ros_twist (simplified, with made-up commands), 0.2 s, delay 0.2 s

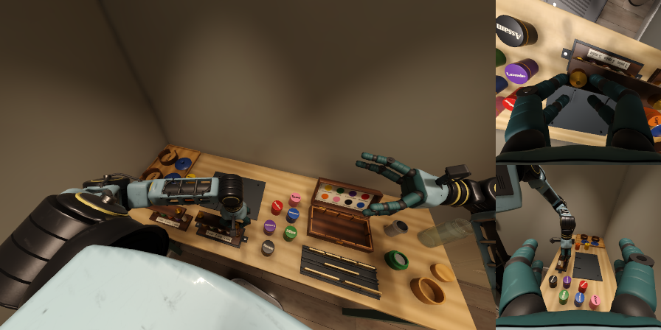R 446 -113 410, -26 96 -12, 95 28 15, 112, tips 19 -66 131, 19 66 131, -19 66 131, -19 -66 131. L 309 187 126, 0 0 -100, -49 87 0, 29, tips 18 23 131, 19 -22 131, -19 -22 131, -19 23 131. Base. Camera 121 36 747, 56 30 -78, 47 -88 0

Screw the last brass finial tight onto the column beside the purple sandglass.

right_twist: {linear: {x: 0.000, y: 0.000, z: 0.000}, angular: {x: 0.00, y: 0.00, z: 0.00}}
right_gripper: {position: 0.112}
right_thumb: {thumb_x: 0.000, thumb_y: 0.000, thumb_z: 0.000}
right_index: {index_x: 0.000, index_y: 0.000, index_z: 0.000}
right_middle: {middle_x: 0.000, middle_y: 0.000, middle_z: 0.000}
right_ring: {ring_x: 0.000, ring_y: 0.000, ring_z: 0.000}
left_twist: {linear: {x: 0.000, y: 0.000, z: 0.000}, angular: {x: 0.00, y: 0.00, z: 0.00}}
left_gripper: {position: 0.019}
left_thumb: {thumb_x: 0.000, thumb_y: -0.020, thumb_z: 0.000}
left_index: {index_x: 0.000, index_y: 0.030, index_z: 0.000}
left_middle: {middle_x: 0.000, middle_y: 0.023, middle_z: 0.000}
left_ring: {ring_x: 0.000, ring_y: -0.023, ring_z: 0.000}
cmd_vel: {linear: {x: 0.000, y: 0.000}, angular: {z: 0.00}}
